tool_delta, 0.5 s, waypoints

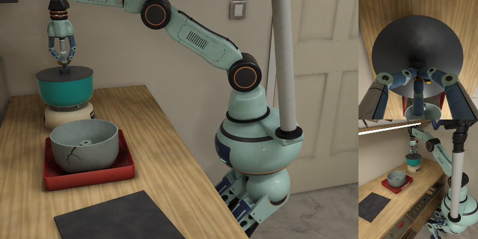R -418 342 1371, -1 100 0, 98 0 -20, 10, tips 0 -12 146, 9 5 146, -14 8 147. Base. Camera 585, 0 38 92, 100 0 0

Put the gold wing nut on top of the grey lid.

R500499500500500500490t499511495i489494493m514489491 B500500500
